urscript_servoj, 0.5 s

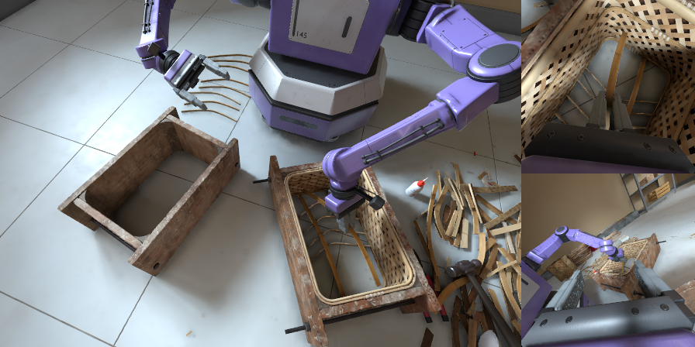R joints 141 98 29 121 3 -55 121, 437 -210 346, 27 96 -7, 90 -27 -35, 90. L joints 104 29 48 94 50 80 101, 568 232 109, 29 38 -88, 80 -60 0, 13. Torso joints 21. Camera 885 72 792, -49 -16 -86, -34 94 2
servoj([2.4527, 1.7149, 0.5107, 2.1162, 0.0563, -0.9626, 2.1200]) # right
rq_move(12) # right
servoj([1.8137, 0.5056, 0.8342, 1.6405, 0.8717, 1.3950, 1.7674]) # left
rq_move(220) # left
set_torso([0.021])

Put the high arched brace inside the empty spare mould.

servoj([2.4096, 1.4525, 0.4798, 2.1492, 0.2913, -0.5316, 2.0360]) # right
rq_move(47) # right
servoj([2.0653, 0.5371, 0.9037, 1.6974, 1.0260, 1.5963, 1.5795]) # left
rq_move(255) # left
